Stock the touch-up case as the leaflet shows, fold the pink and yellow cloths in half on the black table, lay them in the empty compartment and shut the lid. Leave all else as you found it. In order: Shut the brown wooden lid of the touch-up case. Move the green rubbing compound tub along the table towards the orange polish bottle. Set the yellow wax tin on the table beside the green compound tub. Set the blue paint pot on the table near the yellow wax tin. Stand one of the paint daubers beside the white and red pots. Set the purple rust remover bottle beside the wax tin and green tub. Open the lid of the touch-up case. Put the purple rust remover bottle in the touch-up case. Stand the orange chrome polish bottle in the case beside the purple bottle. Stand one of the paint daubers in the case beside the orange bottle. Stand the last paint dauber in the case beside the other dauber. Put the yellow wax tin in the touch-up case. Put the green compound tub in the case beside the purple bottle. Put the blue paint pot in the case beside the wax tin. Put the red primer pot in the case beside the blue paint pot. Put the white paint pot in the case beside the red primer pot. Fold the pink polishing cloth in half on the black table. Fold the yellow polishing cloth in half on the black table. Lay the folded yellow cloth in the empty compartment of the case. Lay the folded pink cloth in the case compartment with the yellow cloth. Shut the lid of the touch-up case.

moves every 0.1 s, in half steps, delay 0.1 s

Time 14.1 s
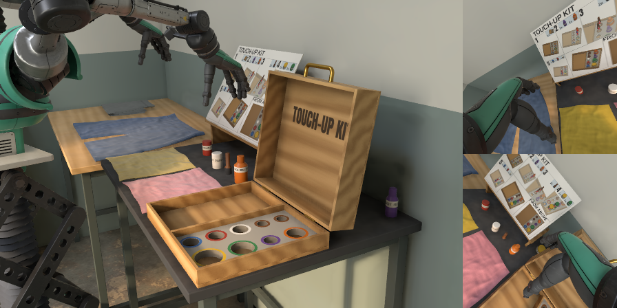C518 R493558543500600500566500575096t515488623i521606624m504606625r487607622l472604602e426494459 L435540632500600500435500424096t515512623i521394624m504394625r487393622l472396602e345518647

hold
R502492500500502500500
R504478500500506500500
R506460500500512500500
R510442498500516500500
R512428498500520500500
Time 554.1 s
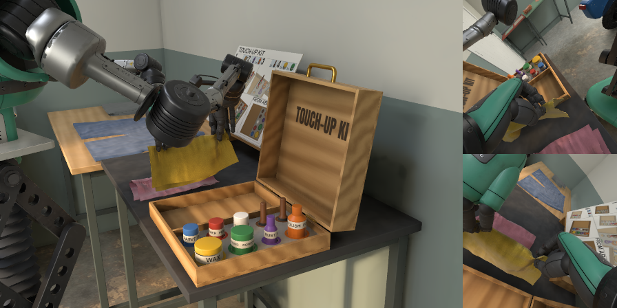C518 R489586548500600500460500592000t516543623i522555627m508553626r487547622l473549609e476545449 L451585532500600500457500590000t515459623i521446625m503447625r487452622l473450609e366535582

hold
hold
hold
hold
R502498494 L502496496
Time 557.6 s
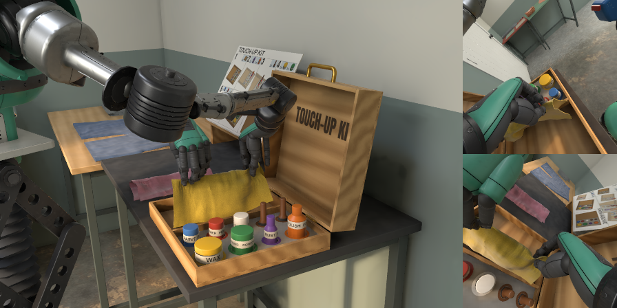C518 R510595503501600497460503592000t516543623i522555627m508553626r487547622l473549609e473534418 L473592486501600497457503590000t515459623i521446625m503447625r487452622l473450609e393534552

R504500488 L506500488
R502502494
L500498498
hold
L500500500
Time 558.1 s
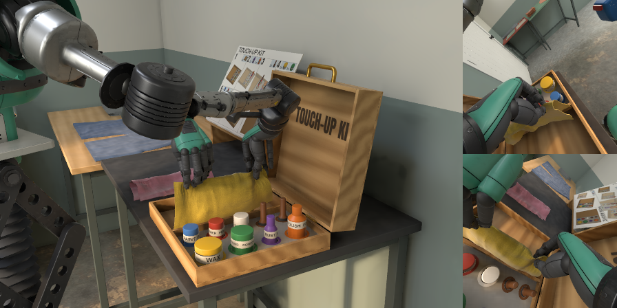C518 R512596500502600497460503592000t516543623i522555627m508553626r487547622l473549609e473532417 L474592483502600497457503590000t515459623i521446625m503447625r487452622l473450609e394534549

hold
hold
hold
R498502502498500500500 L498500506498500500500
R498506502 L498502510
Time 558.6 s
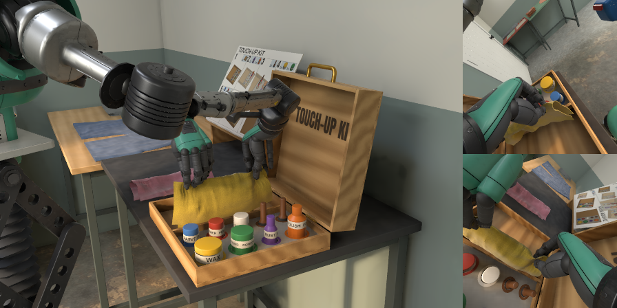C518 R512596500502600497460503592000t516543623i522555627m508553626r487547622l473549609e473532417 L474592483502600497457503590000t515459623i521446625m503447625r487452622l473450609e394534549

R498512504498502500500 L496502516496500498500
R496516508496502498500 L493504520496500498500
R494518512496500498500 L491506526496500498500
R494518516496500498500 L489508528494500498500
R491518518494500498500 L487508530
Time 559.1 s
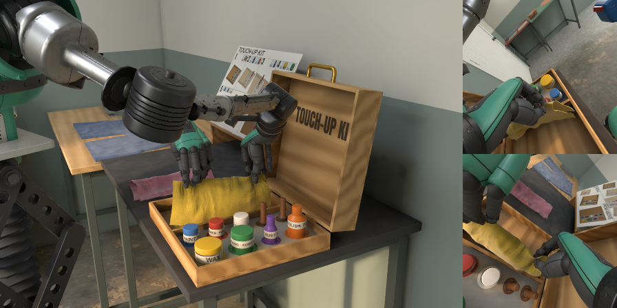C518 R511599501503600494460506592000t516543623i522555627m508553626r487547622l473549609e473534418 L473593487503600494457506590000t515459623i521446625m503447625r487452622l473450609e392536553

R489516522494500498500 L487510532494500498500
R489512522494500496500 L487510530
R489510522 L487512528494500498500
R487510524496500498500 L487514526
R487512524496500498500 L487516526496500498500
